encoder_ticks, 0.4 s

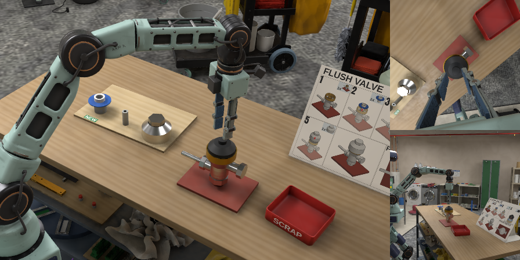R joints -6 37 -34 63 20 86 -12, 593 -123 217, 0 0 -100, -21 -98 0, 38. Torso joints 304. Base. Camera -177 -844 1038, 53 57 -62, 76 -65 5
1974,2464,1659,2765,2271,3026,1916,38,304,0,0,2048

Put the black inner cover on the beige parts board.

1971,2468,1662,2807,2272,2981,1915,38,304,0,0,2048
